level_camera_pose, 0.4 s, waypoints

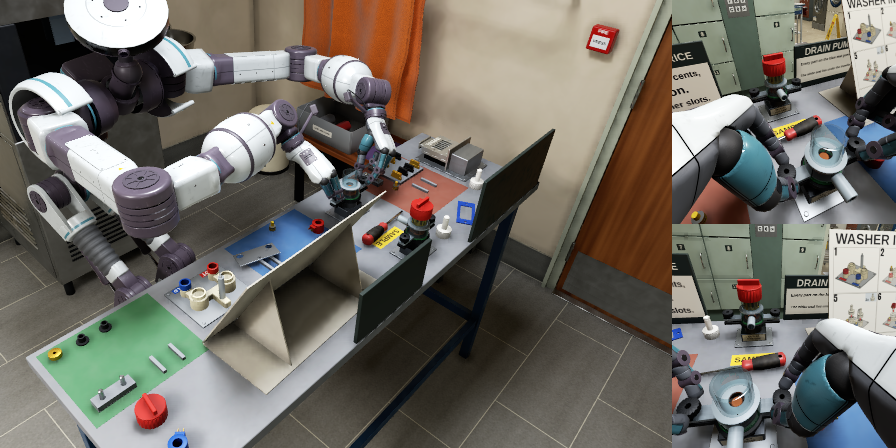R 49 816 1222, 42 88 21, 45 0 -90, 9, tips 21 37 153, 24 77 155, 9 56 79. L 137 818 1319, -35 89 -31, -67 0 74, 9, tips 23 -38 153, 23 -78 155, 9 -56 78. Base. Camera 915, 4 60 80, 100 -6 0
R512704555542588521545500410009t500500500i500500500m500500500 L534705580465589469433500574009t500500500i500500500m500500500 B500500500

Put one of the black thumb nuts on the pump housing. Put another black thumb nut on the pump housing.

R512703555542588521544500410000t504514496i502486496 L534703580465589469433500574000t500491497i501510497
